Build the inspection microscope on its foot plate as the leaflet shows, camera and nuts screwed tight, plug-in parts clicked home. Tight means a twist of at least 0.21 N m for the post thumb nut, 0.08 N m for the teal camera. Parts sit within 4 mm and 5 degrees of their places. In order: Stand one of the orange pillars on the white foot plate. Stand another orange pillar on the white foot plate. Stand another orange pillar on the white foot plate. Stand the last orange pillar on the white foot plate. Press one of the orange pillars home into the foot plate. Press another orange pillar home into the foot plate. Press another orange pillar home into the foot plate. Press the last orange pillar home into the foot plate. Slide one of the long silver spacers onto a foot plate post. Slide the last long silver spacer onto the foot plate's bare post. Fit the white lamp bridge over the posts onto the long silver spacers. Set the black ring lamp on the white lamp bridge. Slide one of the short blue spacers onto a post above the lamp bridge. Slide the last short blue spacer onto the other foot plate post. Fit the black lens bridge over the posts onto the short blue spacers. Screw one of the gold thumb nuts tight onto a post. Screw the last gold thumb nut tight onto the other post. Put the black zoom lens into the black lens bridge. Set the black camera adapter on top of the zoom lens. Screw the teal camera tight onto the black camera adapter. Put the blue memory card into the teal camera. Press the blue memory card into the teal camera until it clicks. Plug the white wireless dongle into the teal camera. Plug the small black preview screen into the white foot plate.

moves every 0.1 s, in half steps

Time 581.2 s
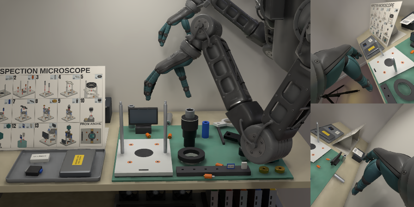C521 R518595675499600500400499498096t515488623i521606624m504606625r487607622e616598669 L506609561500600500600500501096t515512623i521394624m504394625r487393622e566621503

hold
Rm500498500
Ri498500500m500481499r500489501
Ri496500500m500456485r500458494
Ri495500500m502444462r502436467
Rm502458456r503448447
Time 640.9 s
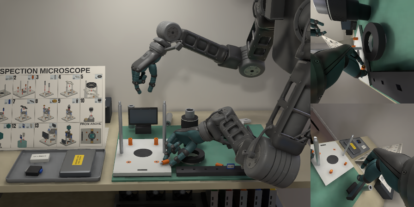C521 R487625625500600500410499456013t515527624i515567625m506543574r490540566e589611661 L509667567435566462550500413008t515467625i515432625m507456574r490460566e562620475

L494464500514494492500i500499500e492496492
L494480500522488486500t500496500
L490490500528486481500t500497500i500499500
L490492502530484479500t500497500
L490492502532484479500t500496500
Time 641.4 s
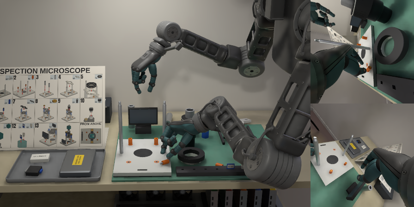C521 R487625625499600499410499456013t515527624i515567625m506543574r490540566e589611661 L507662567448580470559508420002t515461624i515431625m507456574r490460566e563620473

L490492500532484479500t500496500i500499500
L490494498530484479500t500498499i500502500
L490494498530484479500t501494498i501508499m500500499r500500498
L490494500532484479500t500499500i500504500m500500501r500500501
L490494500532484479500i500503501m500500501r500500501
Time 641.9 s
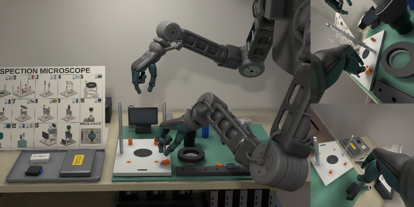C521 R487625625499600499410499456013t515527624i515567625m506543574r490540566e589611661 L505661568468594488572516433000t516455623i516436625m507456573r490460565e566621470

L490494498530484479500i499502501r500500501e508498488
L490494498530484479500i500504500e508498488
L490496498530484479500i500506500e510500488
L490496498532484479500i501506500
L490496498532484479500i501505500
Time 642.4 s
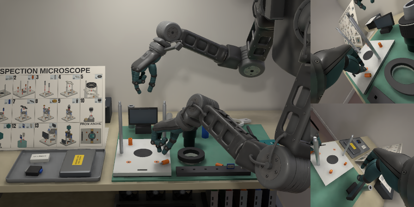C521 R487625625499600499410499456013t515527624i515567625m506543574r490540566e589611661 L504660569484598508583518447000t515457624i515439626m507457575r490460566e568621468

L490496498530484479500i501506500
L492496498530484479500i500506500
L492496498530486481500i500506500
L492498498530484479500t501496499i501506498m500500499
L490498496530484479500t500494499i501506498m500500497r500500498
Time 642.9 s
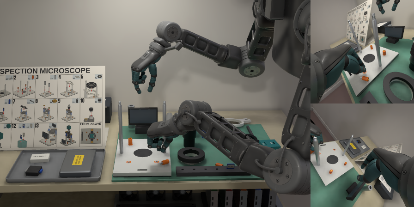C521 R487625625499600499410499456013t515527624i515567625m506543574r490540566e589611661 L502658569500594535593513466000t515458625i516446626m507456574r490460566e573622466

L490498498532484479500t501494498r500500497
L490500496532484479500m500500497r500500497
L492500498530484479500m500500497r500500497
L494500498526486483500m500500497r500499498
L494510500518490488500i501505498r500499498
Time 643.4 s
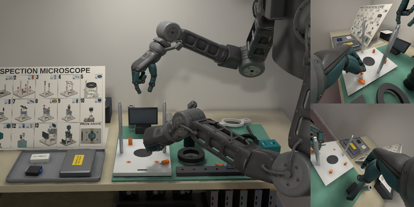C521 R487625625499600499410499456013t515527624i515567625m506543574r490540566e589611661 L500658570509580559598502481000t515457624i516446626m507456570r490460562e577623466

L498524500510494494500t500496498
L498520500504498498500
Li501504499
hold
L500500500500500500500
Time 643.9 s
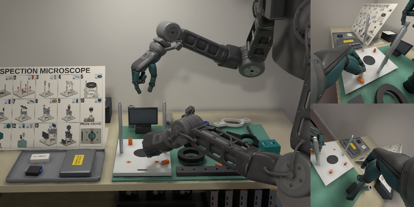C521 R487625625499600500410499456013t515527624i515567625m506543574r490540566e589611661 L499661570510577563599500484000t515457624i517446626m507456569r490459561e578623466

hold
hold
L512490504494504504500t500498499i500502499
L524480508486508510500t500507500i499495500m500500502r500500502
L532478509476512514500t500516500i499486500m500500505r500501504e500500498
L532480509472514519500t500518500i499484500m500500505r500501505e494500500
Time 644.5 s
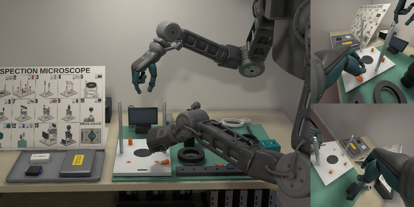C521 R487625625499600499410499456013t515527624i515567625m506543574r490540566e589611661 L502658570509581558598503480000t515460624i516444626m507457570r490459562e579623466

L524486508470514521500i499488500m500500502e490500504
L518492508470514521500t500506500m500500501
L514496508470516519500
L512498508470516519500
L512500506468514521500
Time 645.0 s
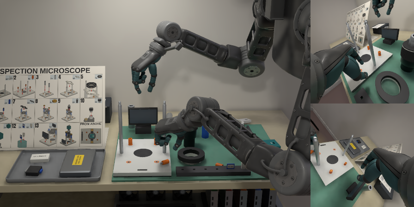C521 R487625625499600500410499456013t515527624i515567625m506543574r490540566e589611661 L508657571498595532592514464018t515476624i515430626m507457574r490460566e575623468

L514500508468514521500
L514500508470516521500
L512500508470516521500
L514502506468516519500
L514502508468514519500
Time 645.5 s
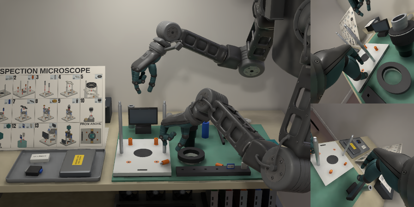C521 R487625625499600500410499456013t515527624i515567625m506543574r490540566e589611661 L511657572483598506583518447018t515476624i515430626m507457574r490460566e572623471

L514502506470514521500
L514502506470516521500
L514502506470516519500
L512502506470514519500e478494514
L514502506470514521500
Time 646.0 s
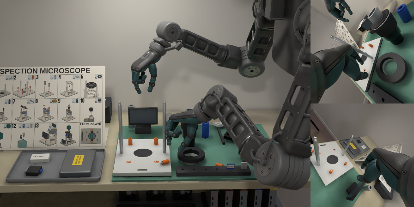C521 R487625625499600500410499456013t515527624i515567625m506543574r490540566e589611661 L514657573465592484572515432018t515476624i515430626m507457574r490460566e568622475

L514502504468516521500
L516504506468516519500
L514504506470516519500
L512504506470514521500
L512506504470514521500
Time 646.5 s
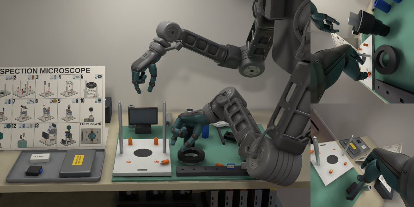C521 R487625625500600500410499456013t515527624i515567625m506543574r490540566e589611661 L516657573448579468560508421018t515476624i515430626m507457574r490460566e565622479

L512508502472514519500
L508512498476512514500
L494518490484508508500
L484522486494502504500
L482516488
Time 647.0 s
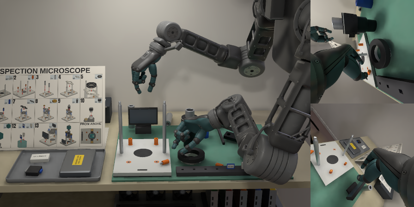C521 R487625625499600500410499456013t515527624i515567625m506543574r490540566e589611661 L516660572435564460552499414018t515476624i515430626m507457574r490460566e563621480

L492508494
L498502500
hold
hold
L490510494
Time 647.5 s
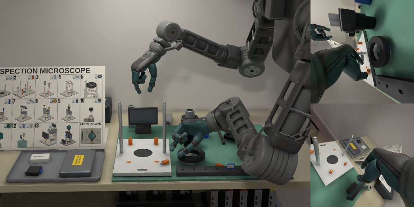C521 R487625625499600499410499456013t515527624i515567625m506543574r490540566e589611661 L515661571435564460552500415018t515476624i515430626m507457574r490460566e563621479

L482520488
L474526485
L476526486
L478522486
L484518488e490494492
